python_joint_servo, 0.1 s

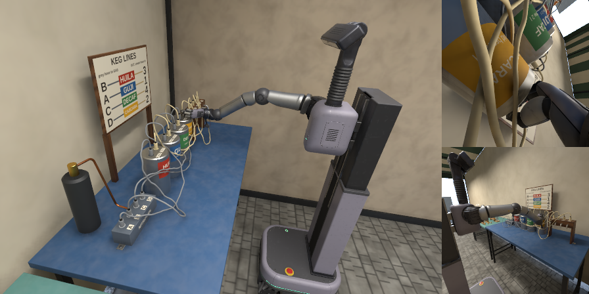R joints 97 15 4 44 -51 56 -50, 779 -216 220, 98 -20 6, 19 97 18, 8, tips 7 30 104, 22 50 107, 4 51 107, -8 36 47. Torso joints 717. Base. Camera 352 1042 726, 13 -87 -48, -98 -18 5
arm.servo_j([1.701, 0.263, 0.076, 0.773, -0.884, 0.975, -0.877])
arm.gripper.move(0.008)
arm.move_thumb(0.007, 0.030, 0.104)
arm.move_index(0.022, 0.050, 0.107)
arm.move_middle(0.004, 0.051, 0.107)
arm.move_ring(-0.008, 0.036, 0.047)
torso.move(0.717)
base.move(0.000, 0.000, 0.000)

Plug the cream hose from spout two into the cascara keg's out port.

arm.servo_j([1.701, 0.273, 0.070, 0.802, -0.887, 0.980, -0.885])
arm.gripper.move(0.000)
arm.move_thumb(0.015, 0.049, 0.097)
arm.move_index(0.018, 0.036, 0.102)
arm.move_middle(0.004, 0.038, 0.101)
arm.move_ring(-0.008, 0.037, 0.047)
